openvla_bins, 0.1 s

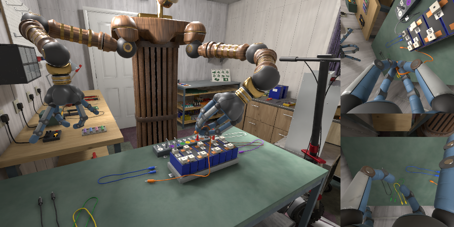R -404 57 678, -1 94 33, 95 11 -29, 24, tips 0 -22 163, 146 0 158, 0 22 163, -145 0 158. L 121 59 647, -71 63 32, 59 27 76, 7, tips 0 13 179, 13 0 178, 0 -13 179, -13 0 179. Base. Camera 529, 1 -94 -33

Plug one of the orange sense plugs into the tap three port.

128 128 128 128 128 128 32 128 128 128 128 128 128 128 128 128 128 128 128 127 127 128 128 128 128 0 128 128 128 128 128 128 128 128 128 128 128 128 128 128 128
